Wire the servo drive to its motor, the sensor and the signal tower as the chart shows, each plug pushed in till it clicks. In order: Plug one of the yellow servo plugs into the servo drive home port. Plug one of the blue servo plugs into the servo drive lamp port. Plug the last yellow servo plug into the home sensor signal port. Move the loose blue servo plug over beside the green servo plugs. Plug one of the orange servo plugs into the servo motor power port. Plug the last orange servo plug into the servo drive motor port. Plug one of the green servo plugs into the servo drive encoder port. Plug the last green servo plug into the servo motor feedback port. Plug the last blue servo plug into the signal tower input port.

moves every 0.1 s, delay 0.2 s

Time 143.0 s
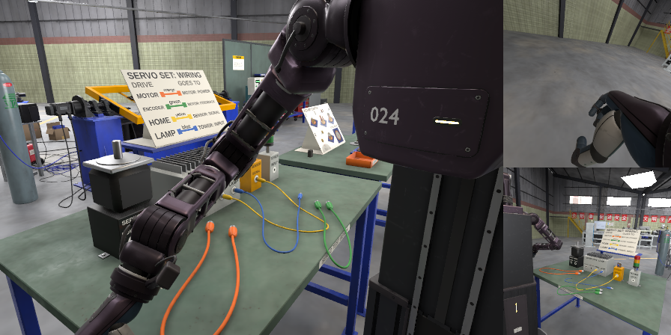C518 R452598317520591463409503458024t513514590i513565591m505536562r492534555l482533550e488546406

R516500522497478511500
R519500527495473512500
R521501531493470512500
R520501532493470510500
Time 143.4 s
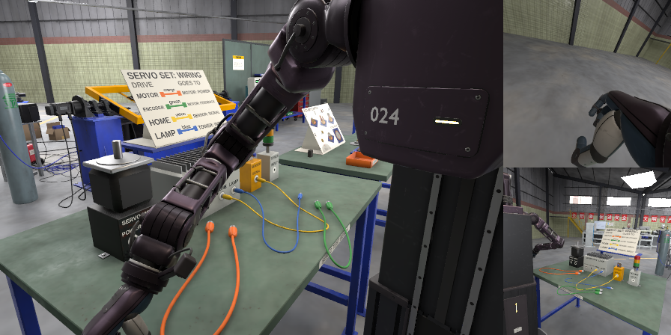C518 R456598324518592465420493440024t513514590i513565591m505536562r492534555l482533550e486536415

R516501531494472507500
R510500530496476504500
R506500531498478501500e474463496
R505500536500475498500e480470495
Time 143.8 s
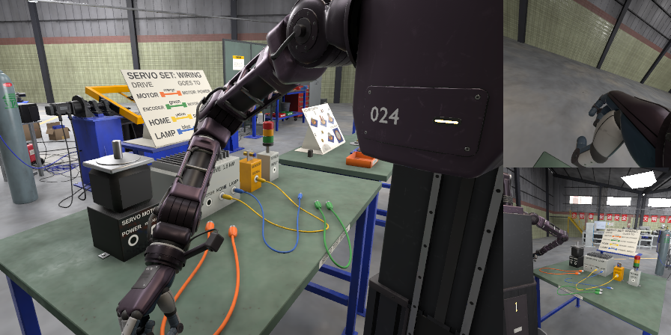C518 R464598335520591464450478416024t513514590i513565591m505536562r492534555l482533550e477519420

R506500543503470496500
R504500549507468495500
R502501551510467494500
R501501551511467495500
